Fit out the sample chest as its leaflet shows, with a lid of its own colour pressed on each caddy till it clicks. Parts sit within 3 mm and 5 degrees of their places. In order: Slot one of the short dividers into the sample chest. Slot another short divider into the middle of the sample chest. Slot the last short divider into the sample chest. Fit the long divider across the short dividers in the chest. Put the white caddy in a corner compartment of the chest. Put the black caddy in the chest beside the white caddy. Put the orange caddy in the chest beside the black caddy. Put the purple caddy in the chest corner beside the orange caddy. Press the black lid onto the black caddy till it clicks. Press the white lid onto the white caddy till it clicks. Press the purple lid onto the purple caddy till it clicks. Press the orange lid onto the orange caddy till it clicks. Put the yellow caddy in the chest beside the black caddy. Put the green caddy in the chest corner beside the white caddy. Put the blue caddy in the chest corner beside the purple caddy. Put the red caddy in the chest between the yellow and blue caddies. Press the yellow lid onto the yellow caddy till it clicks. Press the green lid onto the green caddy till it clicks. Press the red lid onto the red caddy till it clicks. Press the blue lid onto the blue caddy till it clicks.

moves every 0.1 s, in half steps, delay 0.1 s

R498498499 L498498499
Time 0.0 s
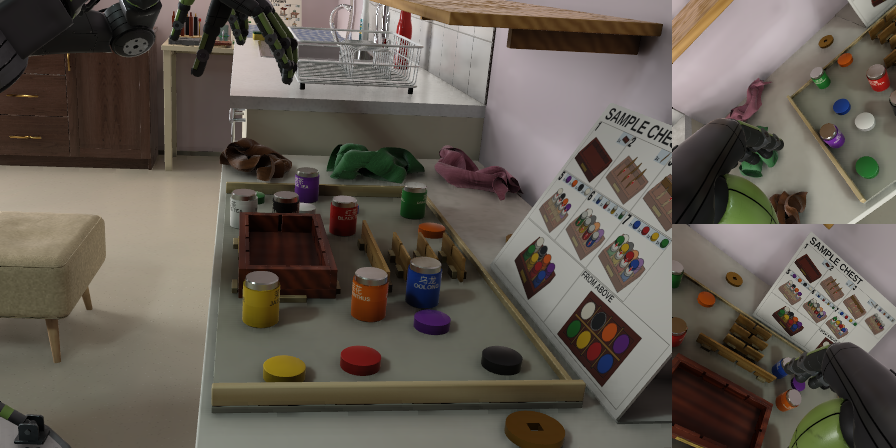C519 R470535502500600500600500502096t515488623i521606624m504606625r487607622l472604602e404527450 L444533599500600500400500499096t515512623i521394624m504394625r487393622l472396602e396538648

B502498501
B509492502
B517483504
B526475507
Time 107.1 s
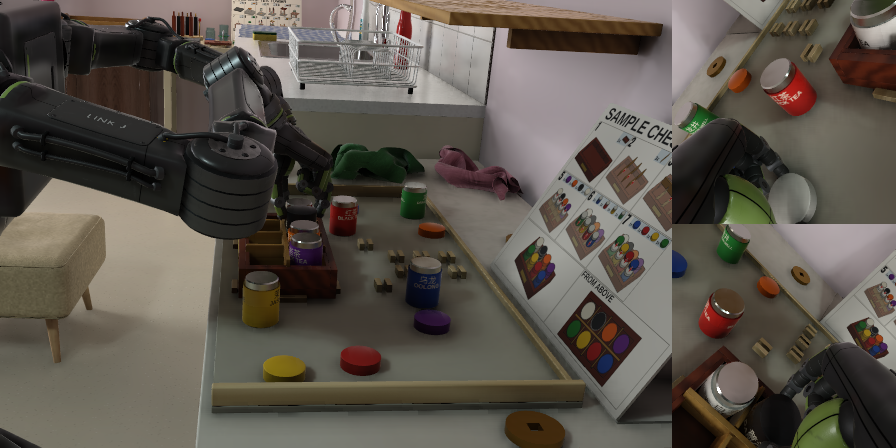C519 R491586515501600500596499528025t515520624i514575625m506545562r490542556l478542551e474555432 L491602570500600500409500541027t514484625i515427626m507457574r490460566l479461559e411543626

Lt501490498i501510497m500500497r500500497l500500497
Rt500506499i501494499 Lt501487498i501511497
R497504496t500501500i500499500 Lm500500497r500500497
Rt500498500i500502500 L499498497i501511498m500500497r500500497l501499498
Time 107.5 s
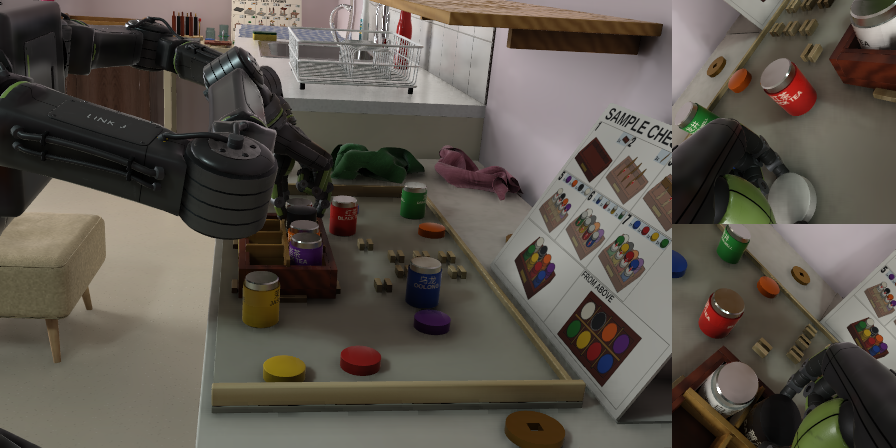C519 R491586515501600500596499528026t515519624i514575625m506545562r490542556l478542551e474555432 L491602570500600500409500541026t515483624i515428625m507456571r490460563l479460557e411543626

Rt500496500i500504500 Lm500500497l501499498
R499492497t500494500i500505500m500499502r500499502l500499501 L499488497m500500497r500500497l501499498
R499474497t500494500i500505500m500499506 L497472496m500500497l500500498
R510462485500498500500t500497500i500502500r500499506l500498505 L499452486m500500497r500499497l500500498
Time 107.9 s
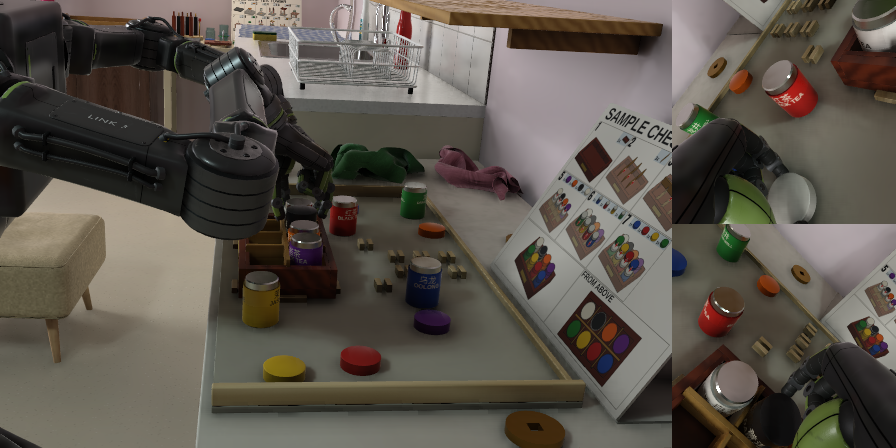C519 R491586514501600500596499528031t515516624i514579625m506545563r490542557l478541551e474555432 L492601570500600500409500541026t515483624i515428625m507456568r490460561l479460554e411543626

R530462461500494500500m500500506r500499504l500499504 L499432468
R550472436502492501500t500497500i500503500m500500506 L498428440t500488498m500500497r500499498l500499498e536476488
R563490420502490501500m500500505r500500502l501500502 L498442410e555476477
R570504411500488500500 L498452393e572482468
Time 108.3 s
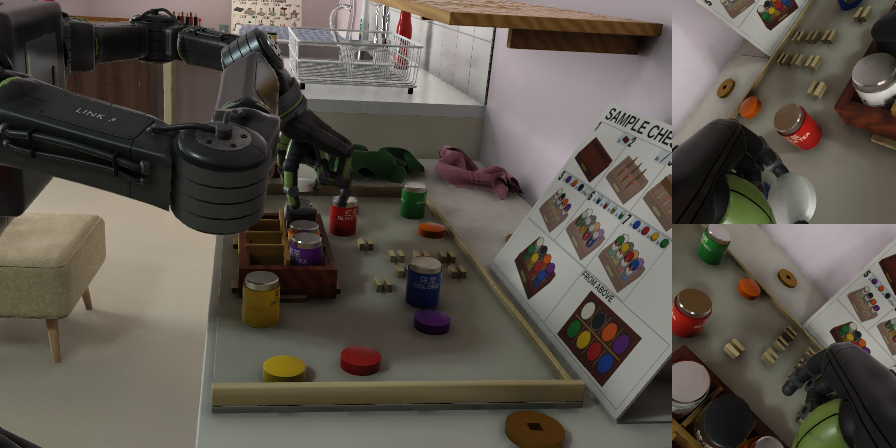C519 R500579505500600500595499532037t515511624i514583625m506544572r490540562l478540556e473551424 L491587560500600500409500541026t515483624i515428625m507456564r490459557l478459552e414539625

R570508411500486500500m500500502r500500502l500500502e470508425 L498460390m500499499r500499499e579484458
R572506412500488500500m500500501r500500502l500500502 L496464393e578482451
R571508413500488500500 L494468404e569480451
R572506412501488498500i501500500r500500502 L496480423498502499500r499499499
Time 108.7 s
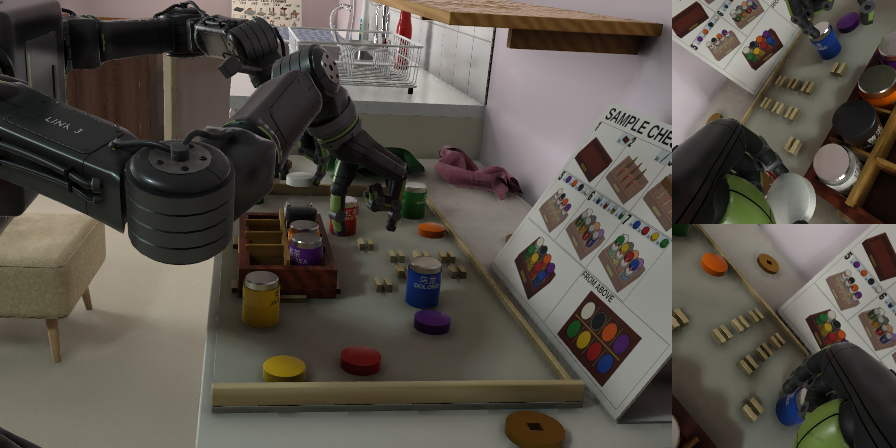C519 R516581485500600500591500541040t515509624i514584625m506544574r490541564l478539558e467551407 L491579537500600500409500541026t515483624i515428625m507456563r490458556l478459551e431535616

R569508412500488500500l500500501 L497500451
R566514419500488500500 L498508474
R553536435501490498500 L498508492
R534546457499494497500
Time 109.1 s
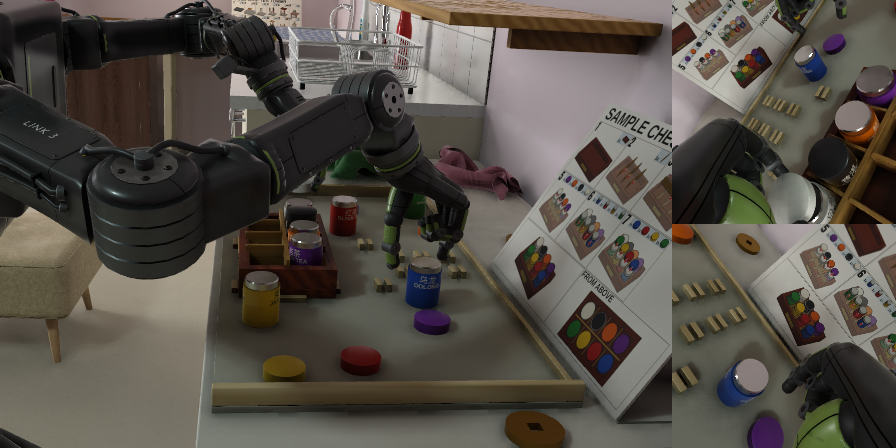C519 R531585467499600500587500550040t515509624i515584625m506544574r490541566l478539559e462551398 L491579527500600500409500541026t515483624i515428625m507455563r490457556l478458551e440534609

R514544478
R503530495
R498514499500500500500
hold
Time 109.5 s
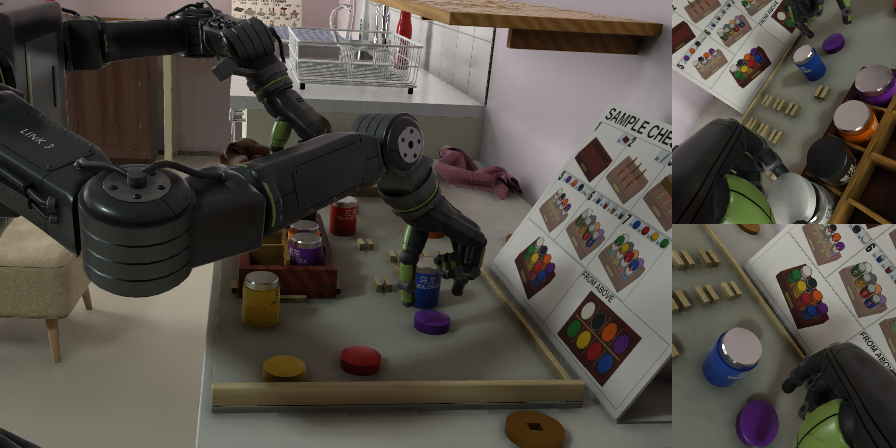C519 R535593463500600500586500551040t515509624i515584625m506544574r490541566l478539560e460555397 L491579527500600500409500541026t515483624i515428625m507455563r490457556l478458551e440534609

hold
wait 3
R498496504 L496498503
hold
hold
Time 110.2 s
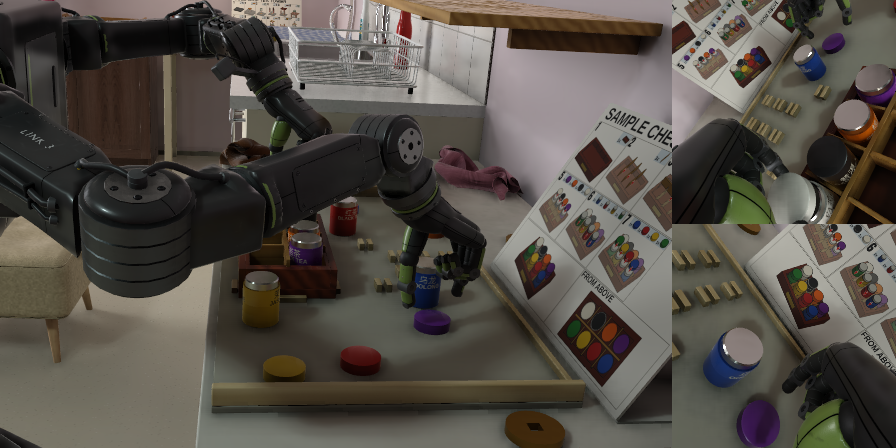C519 R535593463500600500586500551040t515509624i515584625m506544574r490541566l478539560e460555397 L490579527500600500409500541026t515483624i515428625m507455563r490457556l478458551e440534609

hold
R499514502 L501510498
R502532505 L501522498502500501500
R501540503498500499500 L499522497
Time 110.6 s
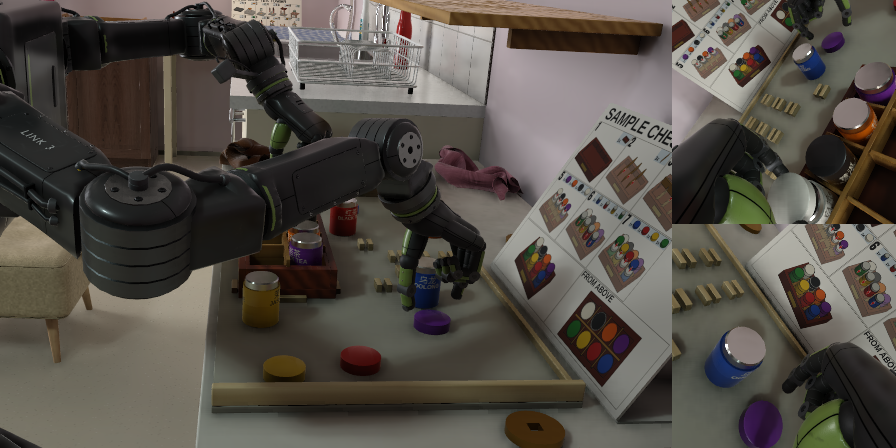C519 R535596463500600500586500551040t515509624i515584625m506544574r490541566l478539560e460555397 L491581527500600500409500541026t515483624i515428625m507455563r490457556l478458551e440534609

R499534502t500505500i500494500 L498516499
R497518501 L497514501
R497506501i500494500 L497512501
Rt500504500i500495500 L497512501
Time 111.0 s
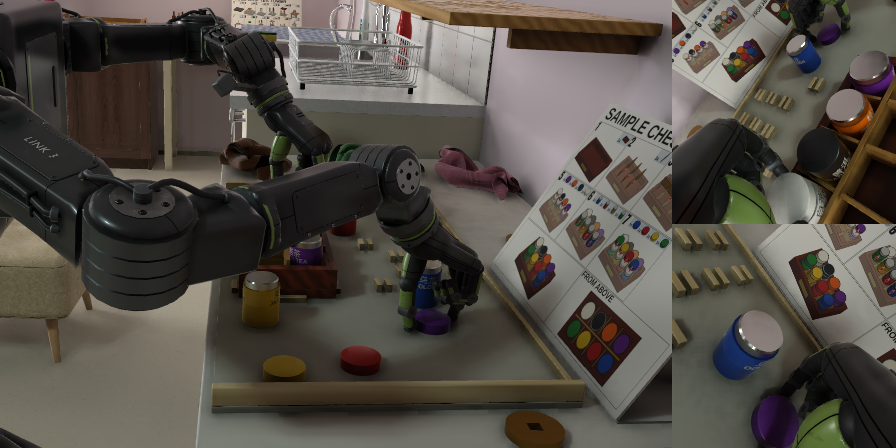C519 R535602464500600500586500551033t515513624i515579625m506544574r490541566l478539560e460558398 L491585527499600500409499541026t515483624i515428625m507455563r490457556l478458551e440537608

Ri500495500 L498512499
Rt500503500
Rt500504500i500496500
Rt500504500i500496500
Rt501500500i500500501
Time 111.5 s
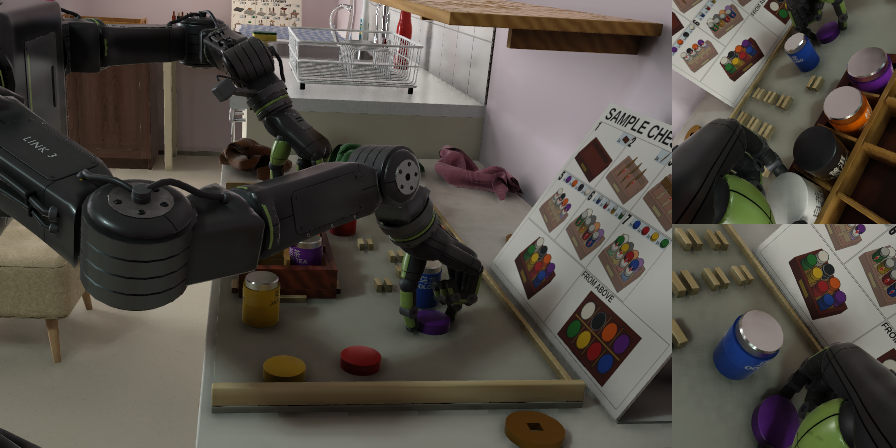C519 R535602464501600500586500551028t515517624i515575625m506544574r490541566l478539560e460559398 L491586527500600500409500541026t514482624i514428625m507455563r490457556l478458551e440538608

Rt500504500i500496500m500500499r500500499l501500499
Rt501508499i501491499m500500497r500500497l501500497
R498498499t500511498i501489497 Lt500491499i502509499
R497480501m500500497r500500497 Lt500497500i501503500
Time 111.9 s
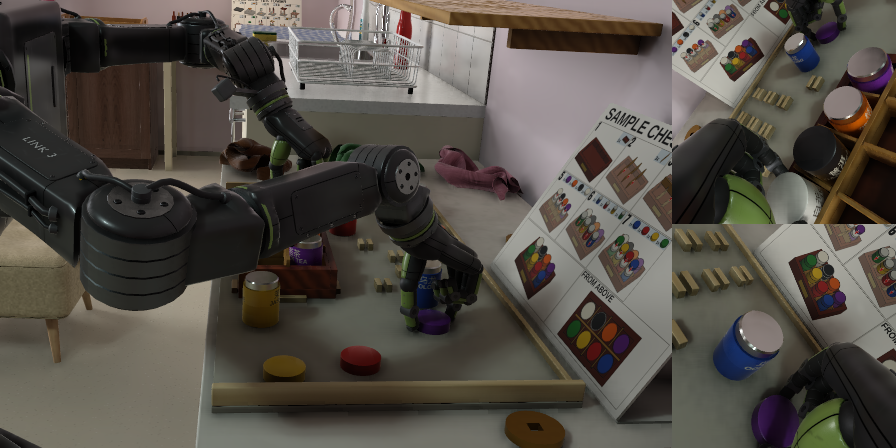C519 R535602464501600500586500551026t515518624i515575626m506544573r490541565l479539558e460559398 L491586527500600500409500541026t514482624i514428625m507455563r490457556l478458551e440538608

R494456503t500512498i501487498m500500497r500500497l500500498 L497502501t500501500i500499500
R483428511m500500497l500500498 Lt500503500i499497500
R466412521502500501500m500500497r500500497l501501498 L496498503t500505500i499495500
R437422537m500500497r499500497l501501498 L499480502t501506500i500492500m500501505r500500503l500501502
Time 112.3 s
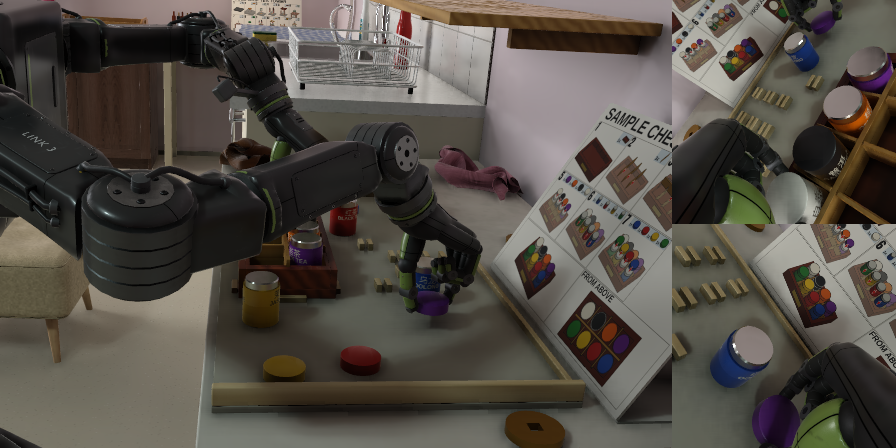C519 R534593465500600500586500551025t515519624i515573625m506544569r491540561l479540555e460555397 L491586527499600500409499541029t514485624i515426625m507455563r490457556l478458551e440538608

R411444552 L505462503t501502500m500502507r500501504l501502505
R397468561m500500497r500501497l500500498 L529454513500506500500m500502507r500502507l500501504
R395484562 L558460527500512500500t500502500i500496500m500500506r500501504e501480498
R400492560m500501497r500501498l500501498e511506517 L584488538500518500500m500499504r500499503l500500502e505496496
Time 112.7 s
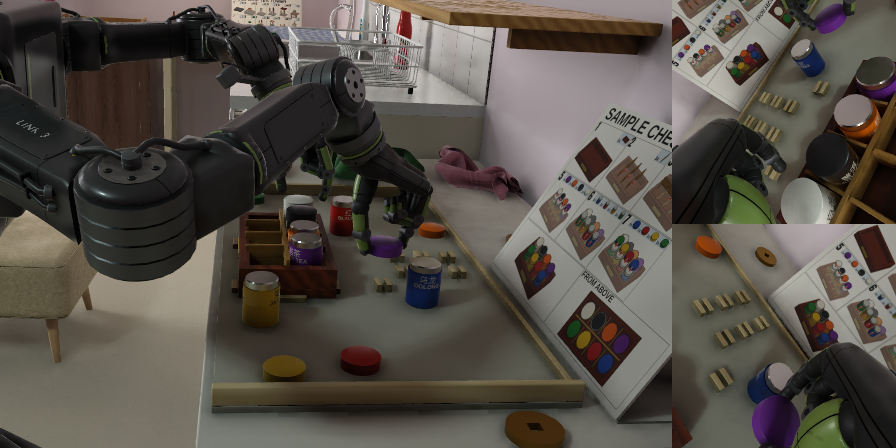C519 R516581475501600500586499551025t515518624i515573625m506544566r490541558l479540553e460551396 L493580528499600501410499543035t515488624i515419625m507457569r490459560l478460555e440535608

R409494556 L598518546500522500500t500502500m500499503r500500502e514516487
R430496542 L602534550500524500500e521528482
R455494528r499502499l500501499 L603532548499524497500i501500500r500500502l500500502e530526469
R476498512 L601534545499522497500r500500502
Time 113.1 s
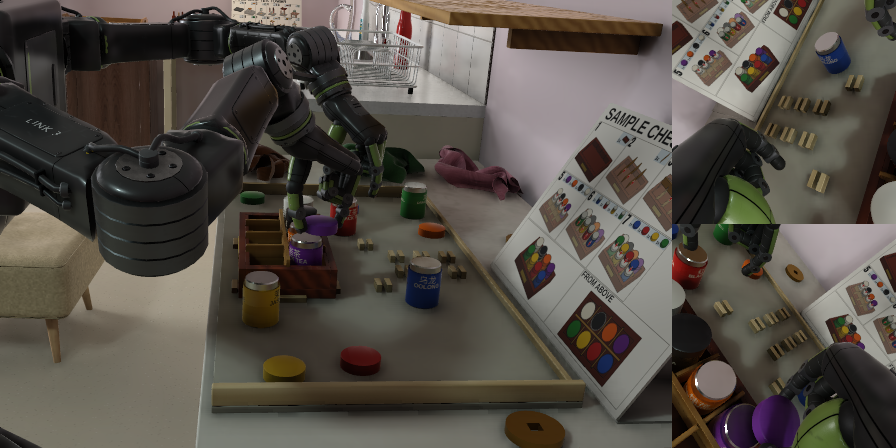C519 R497580486501600500586499551025t515518624i515573625m506545563r490541556l479541551e463551400 L514582537498600501418498557039t515490624i514416625m507457574r490459564l478460557e443537605

R492496502 L597530543499520497500
L586528539501518498500r500501501l501500501
L572526534501516498500
L560520528501514498500
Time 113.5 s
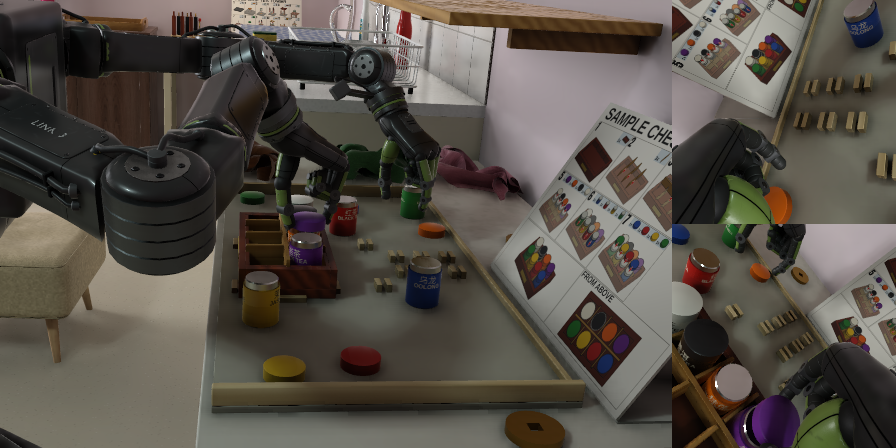C519 R495580488500600500586500551025t515518624i515573625m506545563r490543556l478542551e463552401 L536589547499600500428499569039t515491624i515416625m507457574r490459566l478460559e452543594

L546516520501512498500l500501501
L527508512501508498500
L509504505
hold
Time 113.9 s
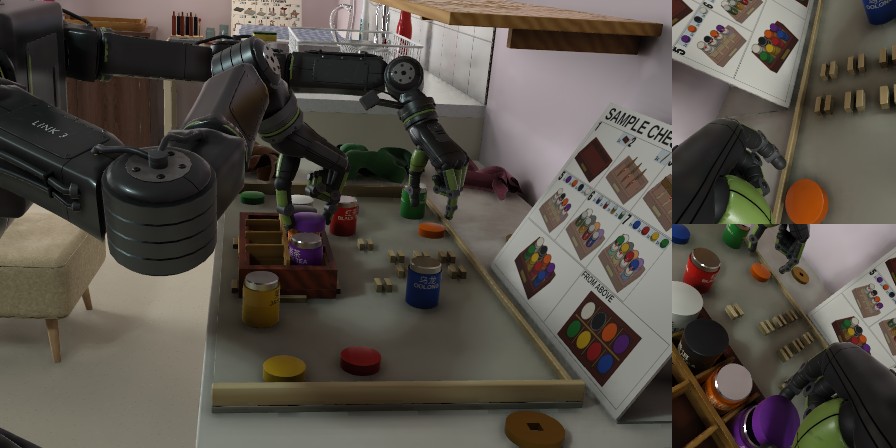C519 R495580487500600500586500551025t515518624i515573625m506545563r490543556l478542551e463552401 L547592552500600500434500575039t515491624i515416625m507457574r490460566l478461560e459545579

hold
hold
hold
hold
R498500499
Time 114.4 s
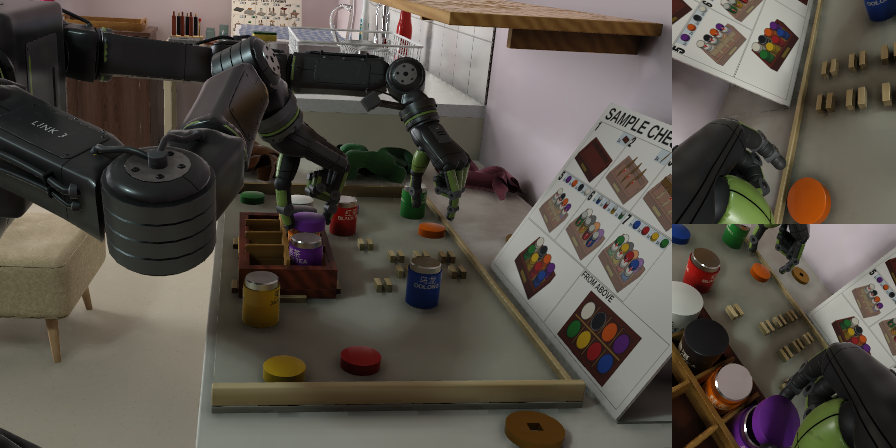C519 R495580488500600500586500551025t515518624i515573625m506545563r490543556l478542551e463552401 L547593552500600500434500575039t515491624i515416625m507457574r490460566l478461560e459545579

hold
hold
hold
R496510503498500499500 L496512500t501497500i500503500
R494522506497500496500 L493528501t501493500i500508500m500500499r500500498l501499498
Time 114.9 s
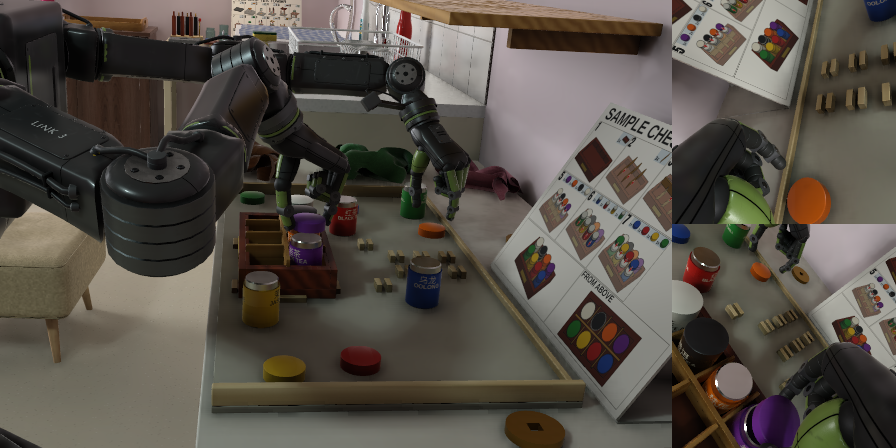C519 R495580487500600500586500551025t515518624i515573625m506545563r490543556l478542551e463552401 L547593552500600500434500575039t515491624i515416625m507457574r490460566l478461560e459545579

R495522504 L493536501t500497500i500503500m499500500r501500500l501500500
R497518501 L496530500t500493500i500507500m500500499r500500498l501500498
R498516499 L497518501t500497500m500500501r500500501l500500501
R498514499 L497506501t500497500i500499500
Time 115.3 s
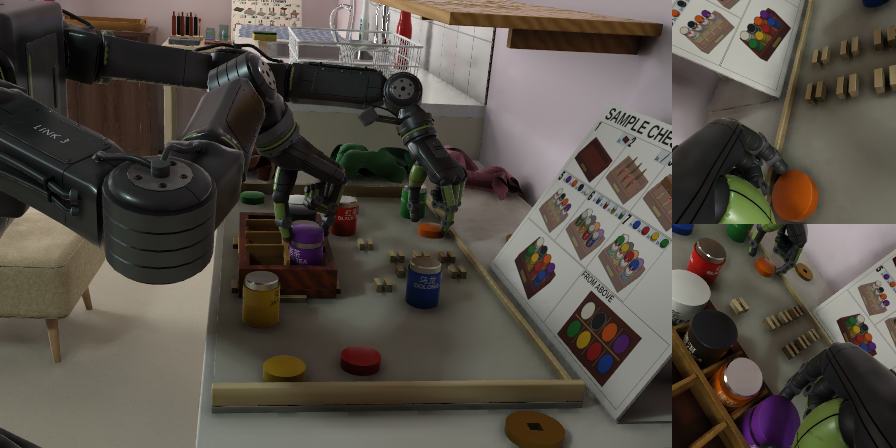C519 R494585488501600499586499551025t515518624i515573625m506545563r490543556l478542551e463554401 L547600552500600500434500575032t515486624i515422625m506457573r490460565l479461559e459549579

R498508499 Lt500497500i500497500
Li500504500
Lt500494499i500510499m500500498r500500498l500500498
Lt501491499i501514498m500500497r500500497l501500497
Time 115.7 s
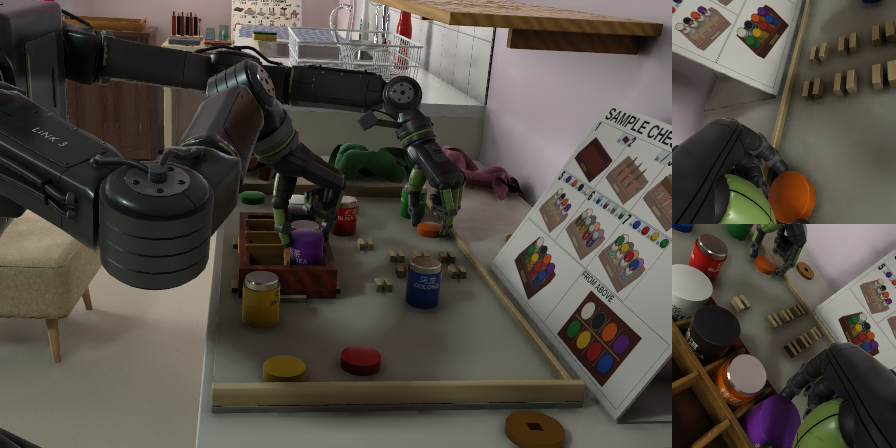C519 R494586488502600499586499551025t514519624i515573625m506545563r490543556l478542551e463555401 L547601552500600500434500575027t515482624i515423625m506457574r490460566l479461560e459549578

L498498499t501490498i501511498m500500497
Lt500488498i501511498m500500497r500500497l501499497
Lm500500497r500500497
Lm500500497l500500498
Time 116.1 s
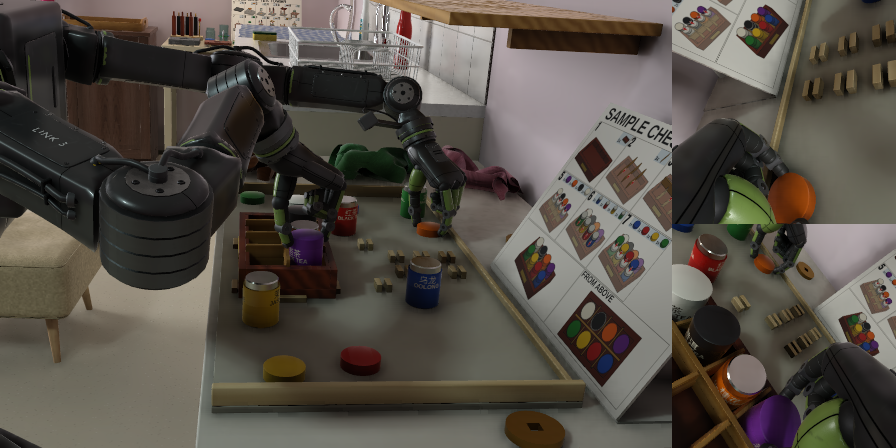C519 R494586488502600499586499551025t514518624i515573625m506545563r490543556l478542551e463555401 L547601552500600500434500575025t515481624i515426625m506456570r490460562l479460556e459549578

Rt500509499i501491499 L497494501t501488498m500500497r500500497l500500498
Rt500503500i500497500 L495478497
R497502501t500499500i500501500 L490460493m500500497r500499497l500499498
Rt500497500i500503500 L474452477500498500500e485478542
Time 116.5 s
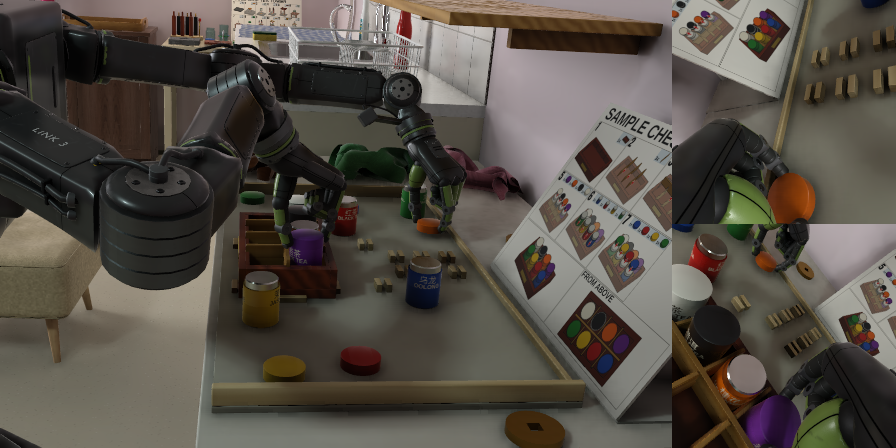C519 R494586488502600499586499551026t514518624i515573626m506545563r490543556l478542551e463555401 L546599552500600500434500575025t515481624i515426625m506456567r490460559l479460554e458549579

Rt500495500i500505500 L456450459500496500500m500500497r500499498l500499498e474474557
R498488499t501493500i501508500m500499505r500498504l500498503 L435456443498494499500e472476560
R497472496t501497500m500498507r500499504l500499503 L420466428497492501500
R490462481500492500500i500503500m500498508r500498507l501498506 L414472420499492502500m500499499r499499499l500499499
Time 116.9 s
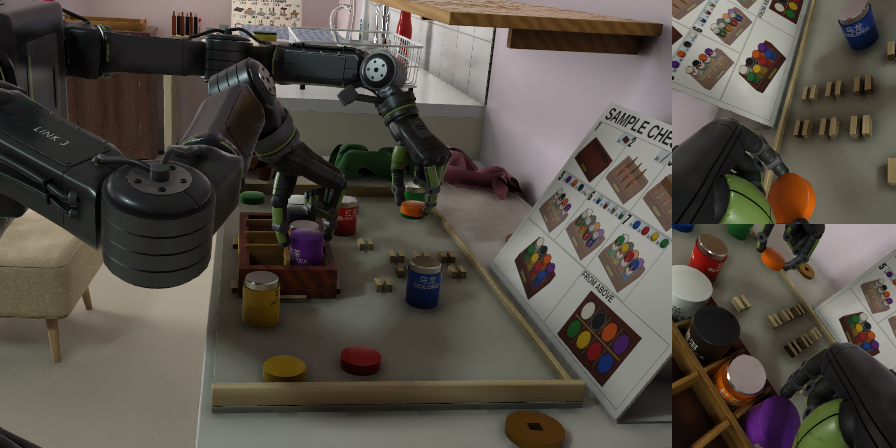C519 R494585488501600499586499551035t515512624i515580626m506544566r490542558l478541552e463555401 L535589541500600500431500573025t515481624i515426625m507456564r490459557l478459552e453543591

R479462459499484502500t500499500i500502500m500500506r500500504l500499503 L413470417500492500500
R468478433501476503500t500499500m500501504l501498503 L413472417499492502500
R460496418502470501500r500500502l501499503 L414472418499492502500e500470500
R458506417502470501500 L414472418499492502500
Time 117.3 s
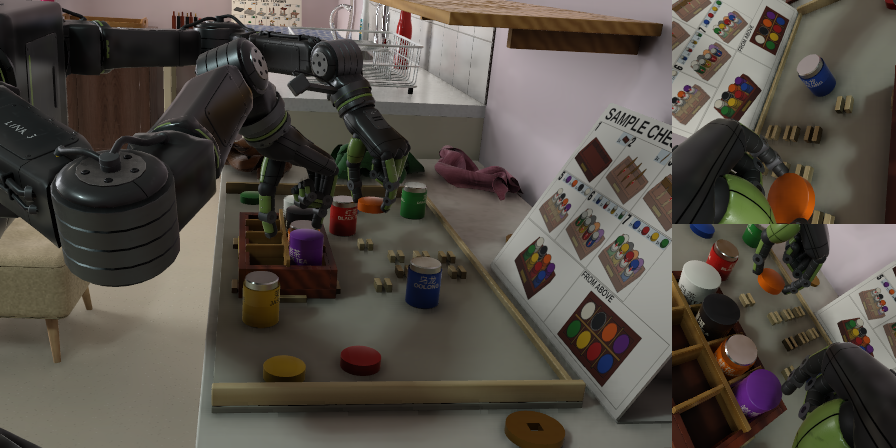C519 R489579477501600499578500563037t515511624i515583626m506543573r490541563l478539557e457551392 L516583524500600500427500568025t515481624i515426625m506455563r490458556l478458551e450539597

R463508426501472503500m500500501r500500502 L414470418499492502500
R474506447501478503500r500500502l500500501 L420474425499492502500
R482502466501486503500 L428478435500492500500
R489500483499492502500r500499501 L448492454500494500500
